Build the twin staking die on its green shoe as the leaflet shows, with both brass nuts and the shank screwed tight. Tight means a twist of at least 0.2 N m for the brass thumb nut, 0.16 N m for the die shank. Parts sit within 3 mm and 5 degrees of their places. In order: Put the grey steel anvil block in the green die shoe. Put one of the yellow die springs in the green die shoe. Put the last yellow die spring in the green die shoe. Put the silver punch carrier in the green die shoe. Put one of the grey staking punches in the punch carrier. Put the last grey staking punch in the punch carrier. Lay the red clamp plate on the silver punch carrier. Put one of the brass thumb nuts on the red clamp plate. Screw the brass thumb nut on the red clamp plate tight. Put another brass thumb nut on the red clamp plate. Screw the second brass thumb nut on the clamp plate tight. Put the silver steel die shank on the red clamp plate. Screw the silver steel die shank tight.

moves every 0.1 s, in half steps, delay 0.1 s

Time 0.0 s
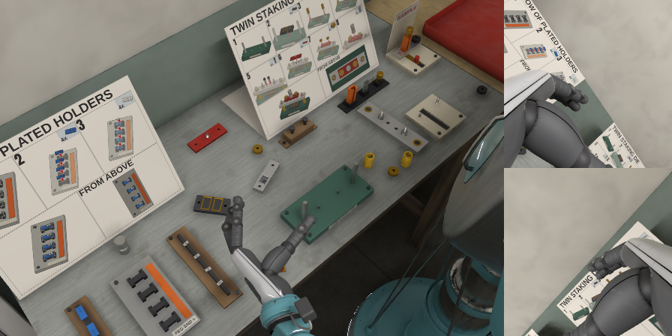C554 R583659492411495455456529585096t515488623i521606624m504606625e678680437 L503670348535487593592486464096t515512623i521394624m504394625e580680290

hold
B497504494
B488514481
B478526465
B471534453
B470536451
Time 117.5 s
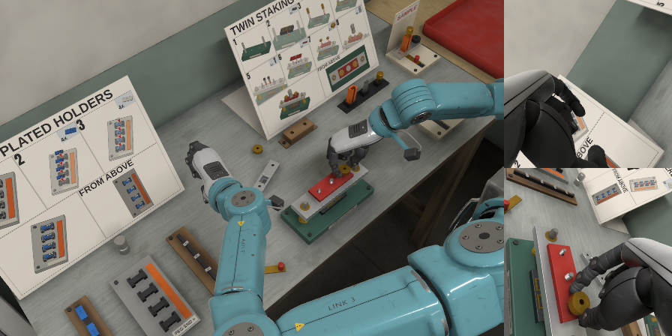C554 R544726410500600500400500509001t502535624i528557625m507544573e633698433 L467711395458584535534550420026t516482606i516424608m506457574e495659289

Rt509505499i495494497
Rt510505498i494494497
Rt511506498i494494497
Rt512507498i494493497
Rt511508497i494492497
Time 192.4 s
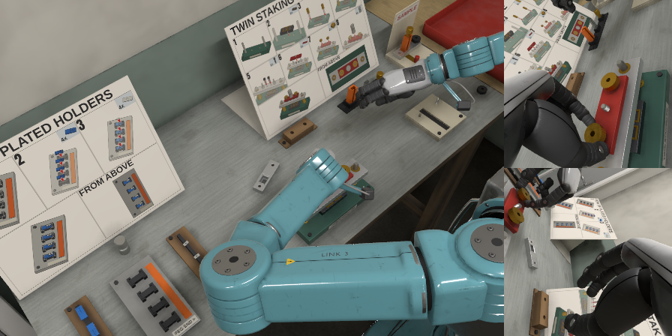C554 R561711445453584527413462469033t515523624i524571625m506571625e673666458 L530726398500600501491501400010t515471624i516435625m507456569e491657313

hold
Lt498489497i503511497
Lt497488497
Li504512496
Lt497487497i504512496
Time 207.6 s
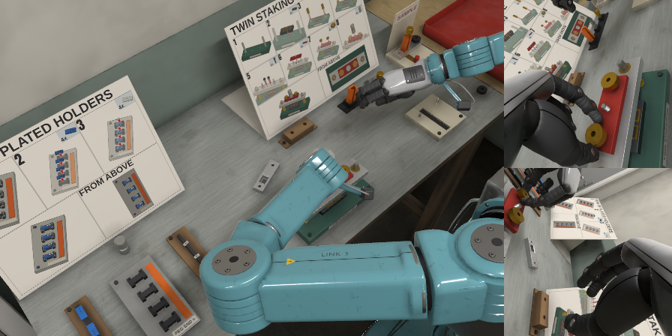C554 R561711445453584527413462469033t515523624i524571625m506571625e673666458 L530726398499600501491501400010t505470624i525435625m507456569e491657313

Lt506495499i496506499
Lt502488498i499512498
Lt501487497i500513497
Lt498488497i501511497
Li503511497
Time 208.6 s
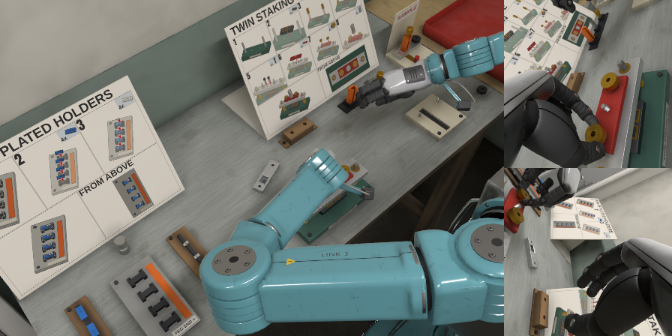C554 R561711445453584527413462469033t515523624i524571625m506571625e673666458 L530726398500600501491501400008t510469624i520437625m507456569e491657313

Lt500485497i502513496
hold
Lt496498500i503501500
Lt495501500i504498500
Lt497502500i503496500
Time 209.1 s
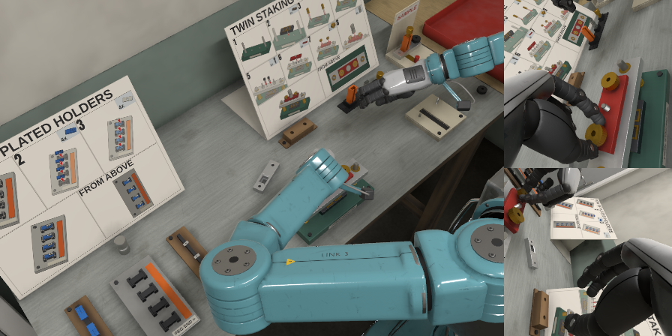C554 R561711445453584527413462469033t515523624i524571625m506571625e673666458 L530726398499600501491501400002t502466624i528442625m507456569e491657313

Lt502505500i498494500
Lt509507500i491492500
Lt514507500i487493500
Lt512504500i488497500
Lt508498499i493503499
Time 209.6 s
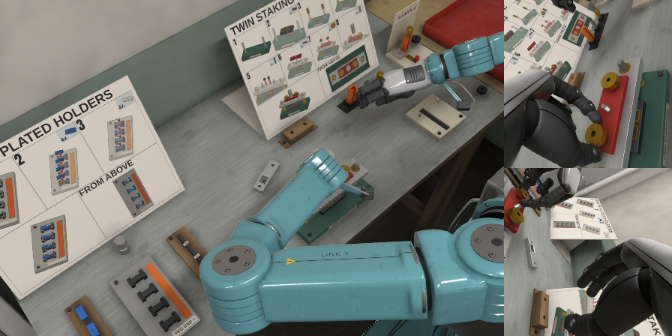C554 R561711445453584527413462469033t515523624i524571625m506571625e673666458 L530726398500600501491501400012t508472625i522433625m507456569e491657313

Lt504491498i498510498
Lt502487497i501513497
Lt499488498i502512498
hold
Lt498488497i503511497
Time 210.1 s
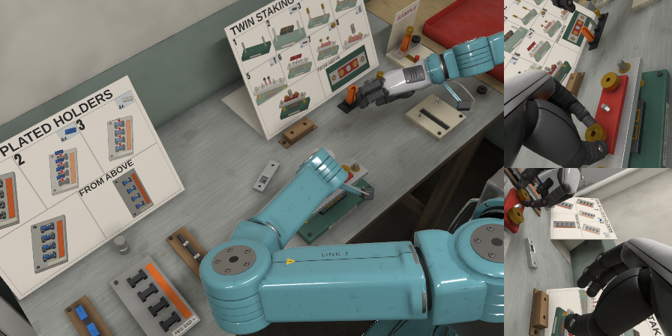C554 R561711445453584527413462469033t515523624i524571625m506571625e673666458 L530726398500600501491501400009t514470624i516436625m507456569e491657313

L500502500t497487497i503512497
Li504512497
Lt497486497i504513496
Lt498485497i504513496
Lt499484498i502513497
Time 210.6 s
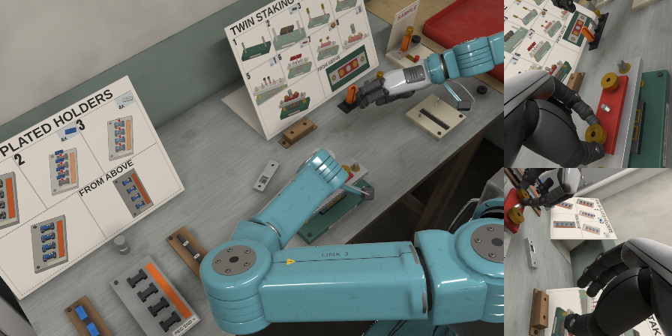C554 R561711445453584527413462469033t515523624i524571625m506571625e673666458 L530726398499600501491501400007t509469624i521438626m507456569e491657313

Li500513497
Lt497496500i503502500
Lt496499500i504498500
Lt496501500i504497500
Lt500503500i500495500
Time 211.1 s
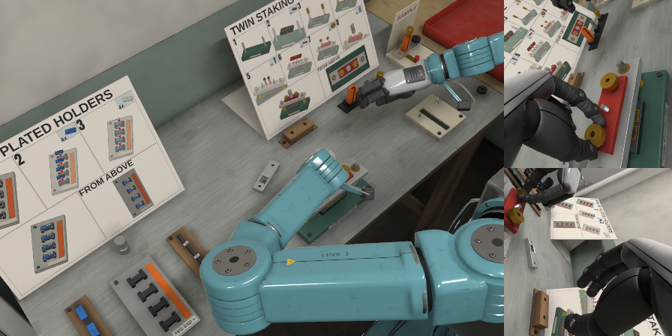C554 R561711445453584527413462469033t515523624i524571625m506571625e673666458 L530726398500600501491501400003t501466625i529441625m507456569e491657313

Lt507506500i494493500
Lt513507500i488493500
Lt514506499i487495500
Lt509501499i491500499
Lt504494498i496507498
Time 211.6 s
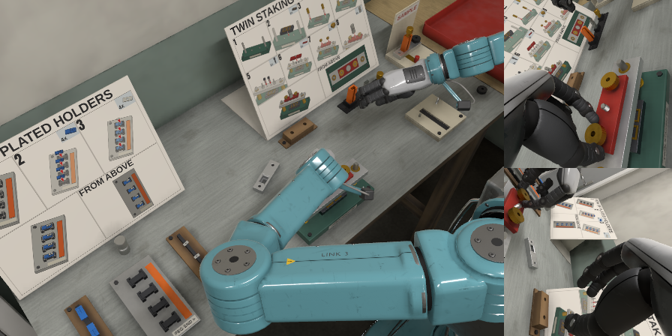C554 R561711445453584527413462469033t515523624i524571625m506571625e673666458 L530726398500600501491501400013t511473625i520433626m507456569e491657313

Lt502488498i500512498
Lt499487498i501513498
Li502512498
Lt498488497i503512497
Lt498487497i504512497
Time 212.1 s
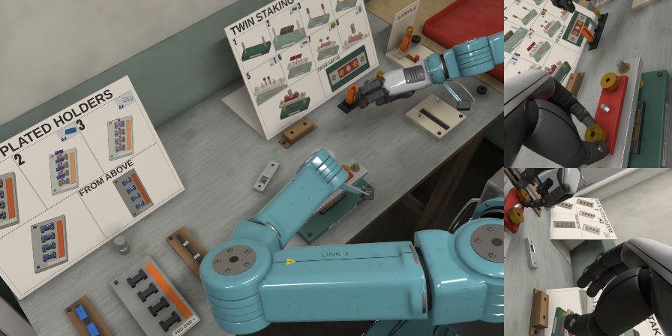C554 R561711445453584527413462469033t515523624i524571625m506571625e673666458 L530726398500600501491501400010t514471625i515436626m507456569e491657313

Lt497486497i504512496
Lt497485497i504513496
Lt497485497i503513496
Lt499484497i503514496
Lt501485498
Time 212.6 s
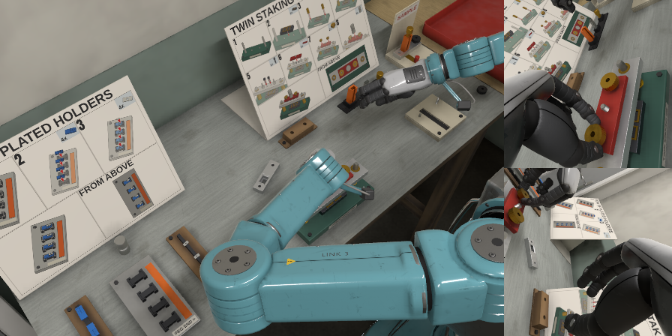C554 R561711445453584527413462469033t515523624i524571625m506571625e674666458 L530726398500600501491501400006t507468624i523438625m507456569e491657313

Lt497496500i503503500
Lt497499500i503500500
Lt496501500i504498500
Lt498502500i502497500
Lt504506500i497494500
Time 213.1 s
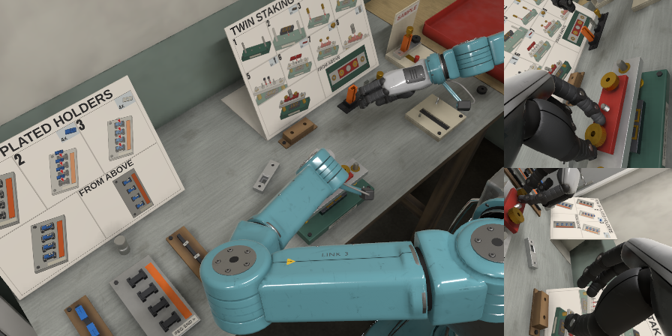C554 R561711445453584527413462469033t515523624i524571625m506571625e673666458 L530726398499600501491501400002t500466624i529441625m507456569e491657313

Lt510508500i490492500
Lt514507500i487493500
Lt511503499i489498500
Lt507496499i494505499
Lt503490498i498511498
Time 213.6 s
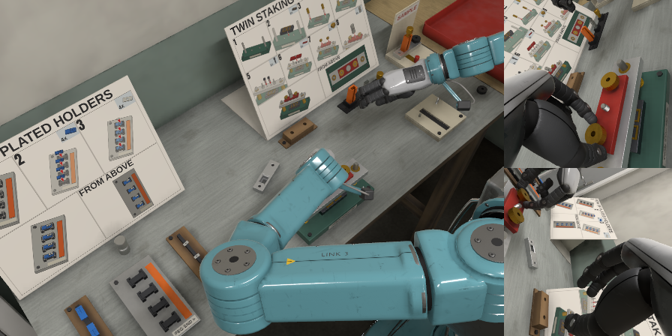C554 R561711445453584527413462469033t515523624i524571625m506571625e673666458 L530726398499600501491501400014t513473625i518432625m507456569e491657313

Lt502487497i501513497
Lt499488498i502512498
Lt498489497i503511497
Lt497488497i503511497
Lt497487497i504512496
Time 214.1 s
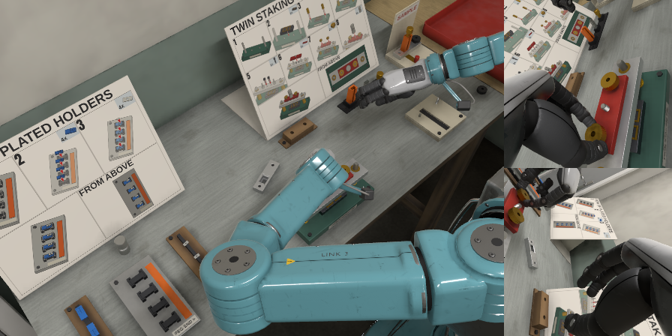C554 R561711445453584527413462469033t515523624i524571625m506571625e673666458 L530726398500600501491501400009t514470624i516437625m507456569e491657313

Lt497487497i504512496
Lt498486498i504512497
Lt499485498i503513497
hold
Lt502486498i500512497
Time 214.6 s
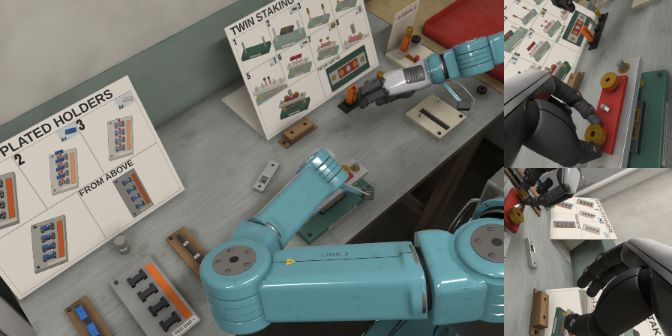C554 R561711445453584527413462469033t515523624i524571625m506571625e673666458 L530726398500600501491501400005t506467624i524440625m507456569e491657313

Lt497498500i503501500
Lt496501500i505498500
Lt496502500i504497500
Lt501504500i500495500
Lt508507500i493493500
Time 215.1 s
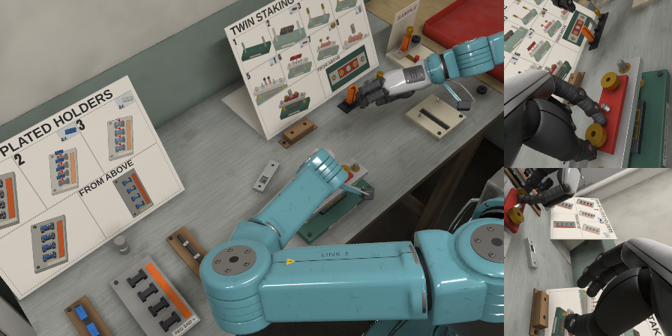C554 R561711445453584527413462469033t515523624i524571625m506571625e673666458 L530726398499600501491501400003t500466624i530440625m507456569e491657313

Lt513507500i487493500
Lt513506500i487495500
Lt509499499i492501499
Lt504492498i497508498
Lt502487497i500513497
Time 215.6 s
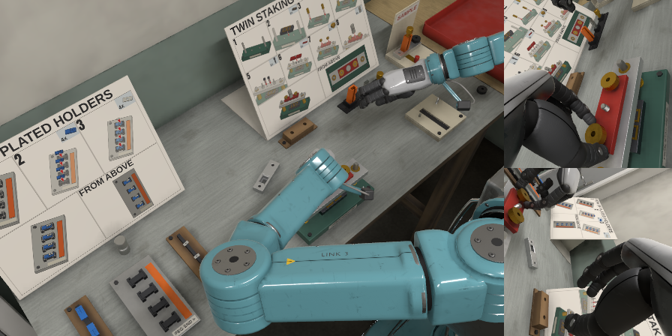C554 R561711445453584527413462469033t515523624i524571625m506571625e673666458 L530726398500600501491501400014t514473625i516432625m507456569e491657313

Lt498488498i501512498
Li502511498
Lt498489497i503511497
Lt498488497i504511497
Lt497487497i504512497
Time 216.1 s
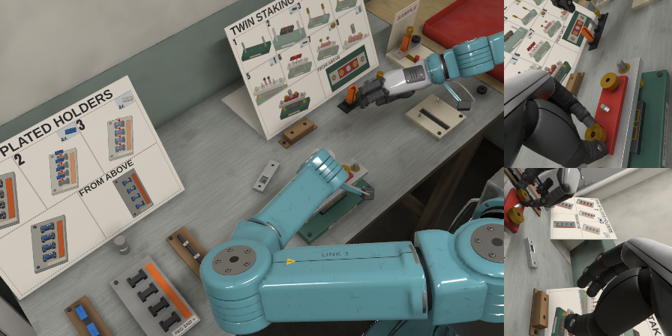C554 R561711445453584527413462469033t515523624i524571625m506571625e674666458 L530726398500600501491501400008t513470624i516437625m507456569e491657313

Lt497486497i504512497
Lt498485498i504513497
Lt499485498
Lt501485498i501513497
Lt497496499i503502499
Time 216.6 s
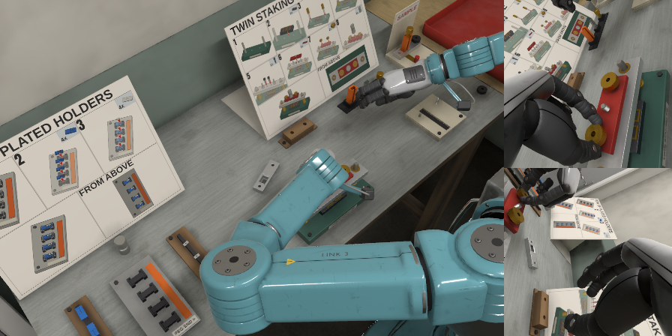C554 R561711445453584527413462469033t515523624i524571625m506571625e673666458 L530726398500600501491501400004t505467625i525440626m507456569e491657313

Lt496499499i504499499
Lt495501500i504497500
Lt499503500i501496500
Lt505506500i495494500
Lt512507500i489493500
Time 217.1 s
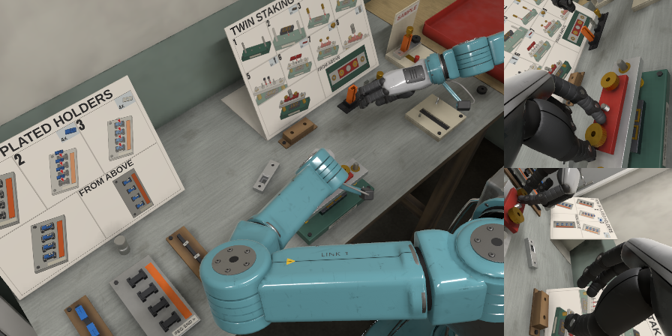C554 R561711445453584527413462469033t515523624i524571625m506571625e674666458 L530726398499600501491501400004t499467625i530439625m507456569e491657313

Lt514507500i487494500
Lt510502499i490499500
Lt506495499i495506499
Lt502488498i499512498
Lt501487498i501513498
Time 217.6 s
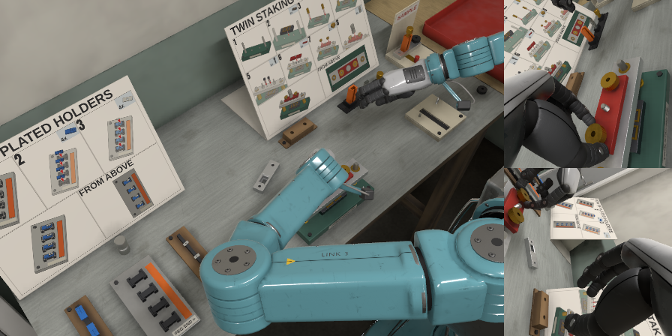C554 R561711445453584527413462469033t515523624i524571625m506571625e673666458 L530726398500600501491501400012t514472624i516434625m507456569e491657313

Lt499489497i502511497
Lt498489497i503511497
Lt498488497i504511497
Lt497487497i504512497
Lt497486497i504512496
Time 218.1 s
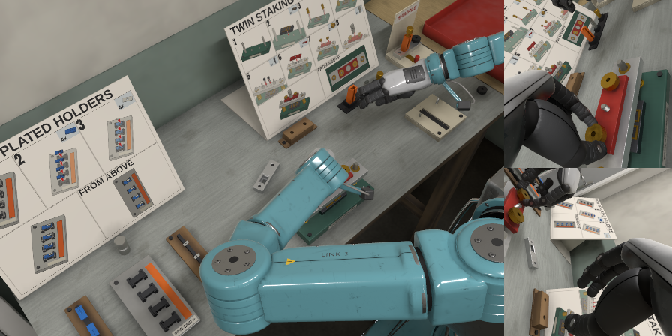C554 R561711445453584527413462469033t515523624i524571625m506571625e673666458 L530726398500600501491501400008t512470624i518437625m507456569e491657313

Lt497486497i503513496
Lt499485498i503513497
Lt500485498i501513497
hold
Lt496498500i503501500
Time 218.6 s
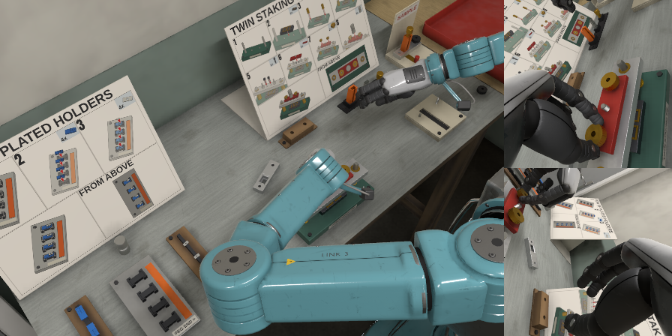C554 R561711445453584527413462469033t515523624i524571625m506571625e673666458 L530726398500600501491501400003t504466625i526441626m507456569e491657313

Lt495501500i505498500
Lt497502500i504497500
Lt502505499i498494499
Lt509507500i491493500
Lt514507500i487493500
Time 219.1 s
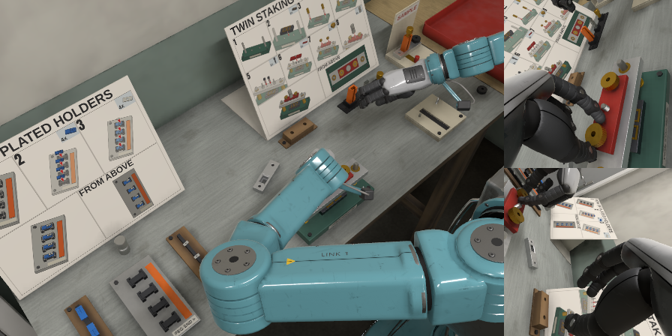C554 R561711445453584527413462469033t515523624i524571625m506571625e674666458 L530726398500600501491501400007t501468624i528437625m507456569e491657313

Lt513504500i489497500
Lt508498499i494503499
Lt503491498i498510498
Lt501487497i500513497
Lt498488498i501512498
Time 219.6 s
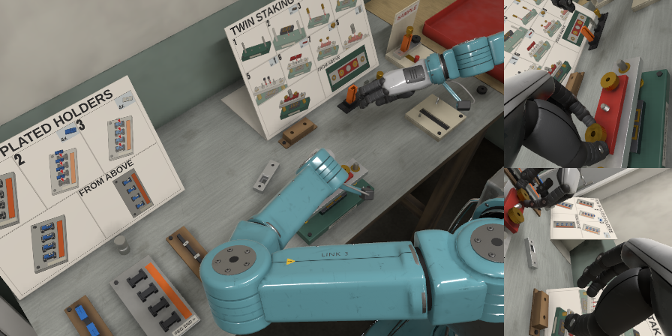C554 R561711445453584527413462469033t515523624i524571625m506571625e673666458 L530726398500600501491501400010t515471624i516436625m507456569e491657313

Li502511497
Lt498488497i503511497
Lt497488497i504511497
Lt497487497i505512497
Lt497486497
Lt498485498i504513497
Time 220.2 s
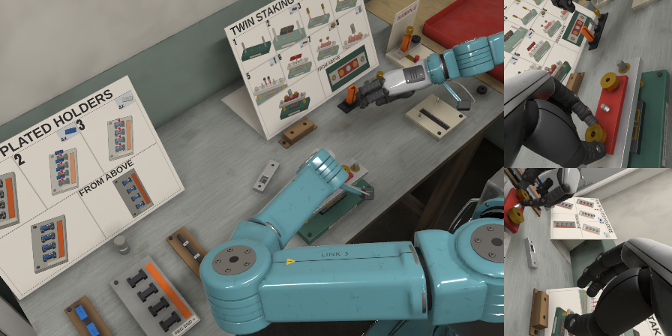C554 R561711445453584527413462469033t515523624i524571625m506571625e673666458 L530726398500600501491501400008t511470624i519437625m507456569e491657313

Lt499485498i502513497
Lt501485498
Lt497496499i503502499
Lt495499499i504499499
Lt496501500i504498500
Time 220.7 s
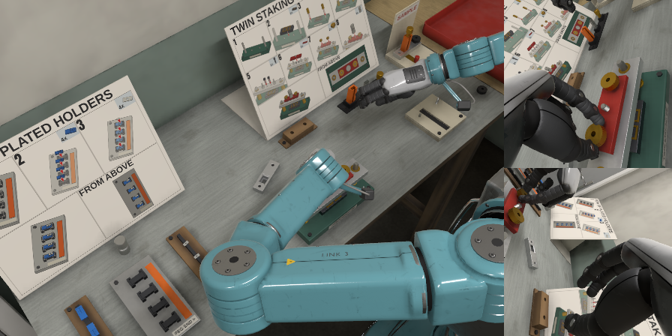C554 R561711445453584527413462469033t515523624i524571625m506571625e673666458 L530726398500600501491501400002t503466625i527441626m507456569e491657313

Lt500504500i500496500
Lt507507500i494493500
Lt512507500i488492500
Lt513506500i487494500
Lt509501500i491500500
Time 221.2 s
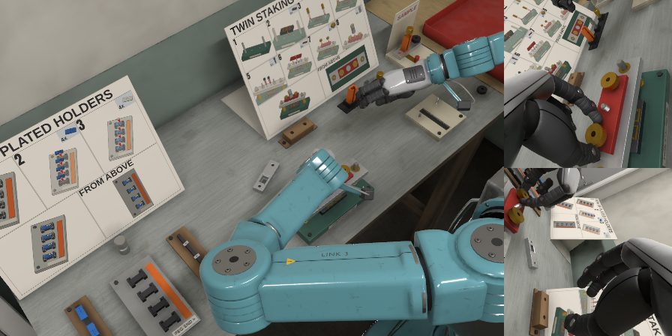C554 R561711445453584527413462469033t515523624i524571625m506571625e674666458 L530726398499600501491501400011t506471624i524434625m507456569e491657313

Lt505493499i496507499
Lt503487498i500513498
Lt499487497i501513497
Li502512497
Lt498489497i503511497
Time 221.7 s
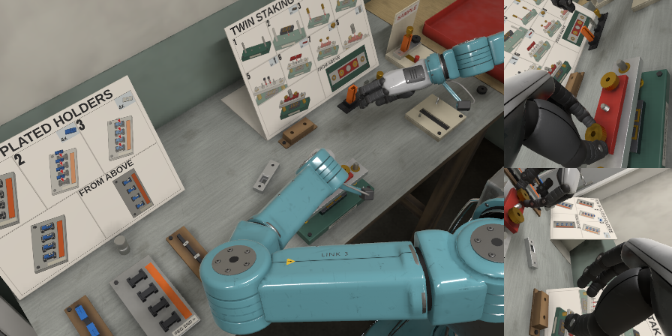C554 R561711445453584527413462469033t515523624i524571625m506571625e673666458 L530726398500600501491501400009t514470624i515436625m507456569e491657313

Lt498488497i504512497
Lt497487497i504512497
Lt497486497i504512496
Lt498485497i504513496
Lt499485498
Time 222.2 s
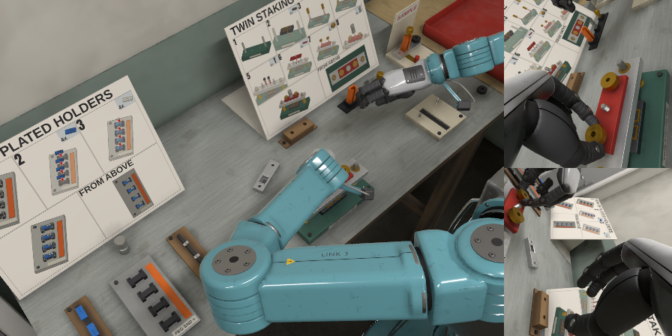C554 R561711445453584527413462469033t515523624i524571625m506571625e673666458 L530726398500600501491501400008t509469624i520437626m507456569e491657313

Lt500485498i501513497
Lt496496500i503503500
Lt496498499i504501500
Lt496500499i505499499
Lt498502500i502497500
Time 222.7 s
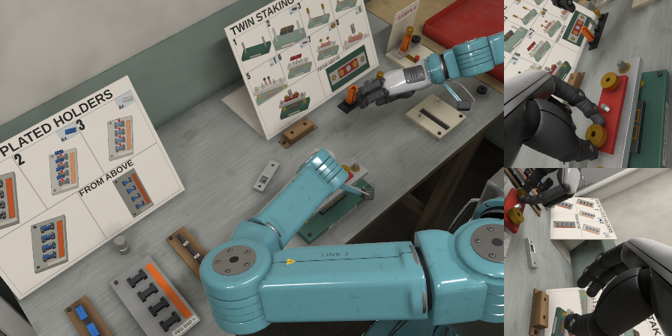C554 R561711445453584527413462469033t515523624i524571625m506571625e673666458 L530726398499600501491501400003t501466625i528441626m507456569e491657313

Lt504506500i497494500
Lt510508500i490492500
Lt514507500i487494500
Lt511503500i489498500
Lt507496499i494505499
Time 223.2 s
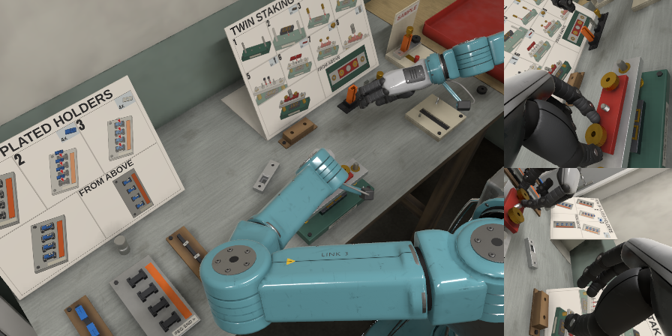C554 R561711445453584527413462469033t515523624i524571625m506571625e673666458 L530726398500600501491501400013t509473624i521433625m507456569e491657313

Lt503489498i498511498
Lt502486497i501513497
Lt499488498i502512498
Li503511497
Lt498488497
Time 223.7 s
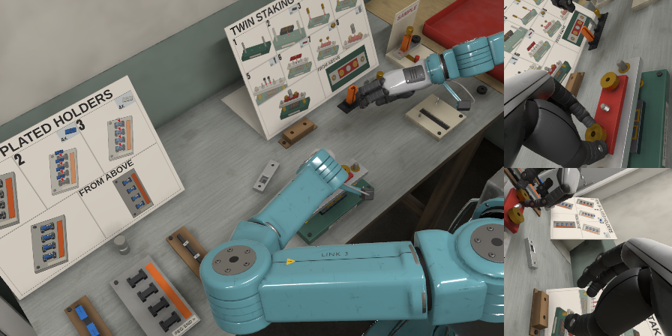C554 R561711445453584527413462469033t515523624i524571625m506571625e673666458 L530726398500600501491501400009t514470624i515436625m507456569e491657313

Lt497487497i504512497
L500502500t496486497i504512497
Li505513496
Lt498485497i503513496
Lt500485498i502513497
